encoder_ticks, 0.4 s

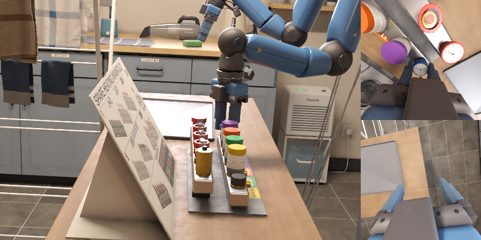R joints 17 12 119 6 -111 -13, 518 -323 1093, 34 0 -94, 0 -100 0, 94. L joints 22 9 96 0 -105 18, 459 369 940, 0 0 -100, 64 -77 0, 38. Torso joints 807. Base. Camera 577 1770 1338, 0 -96 -27, -100 -2 5
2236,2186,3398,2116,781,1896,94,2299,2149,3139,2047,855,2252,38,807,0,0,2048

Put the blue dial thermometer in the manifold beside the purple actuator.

2236,2186,3397,2116,782,1896,94,2297,2147,3129,2047,868,2253,51,807,0,0,2048
